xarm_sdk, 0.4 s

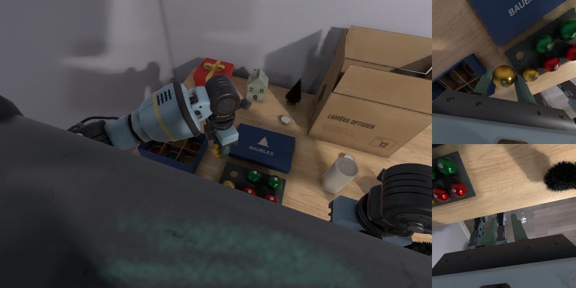R 275 -187 949, 0 -1 -100, 0 -100 1, 30. L 431 142 896, 0 0 -100, -70 -71 0, 47. Base. Head 21 54. Camera 82 26 1430, 54 20 -81, 35 -94 0
right.set_servo_cartesian([274.6, -186.6, 948.9, 179.7, 0.2, 0.1])
right.set_gripper_position(232)
left.set_servo_cartesian([431.0, 141.8, 896.2, -180.0, -0.3, -44.7])
left.set_gripper_position(367)
base.move(0.0, 0.0, 0.0)
head.move(20.7, 54.5)

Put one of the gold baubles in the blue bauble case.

right.set_servo_cartesian([274.7, -186.5, 948.7, 179.7, 0.2, 0.0])
left.set_servo_cartesian([446.4, 220.6, 896.1, -180.0, -0.3, -44.7])
left.set_gripper_position(350)
base.move(-0.1, -0.1, 0.0)
head.move(20.7, 54.6)
